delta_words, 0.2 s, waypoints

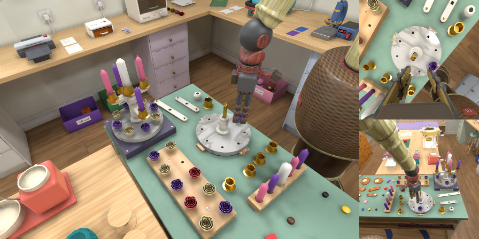R 181 515 545, -1 100 0, 28 0 96, 49. Camera 639, -5 70 71, 100 7 0

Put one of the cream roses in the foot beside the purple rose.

R left 16 up 9 near 49 tipaway 0
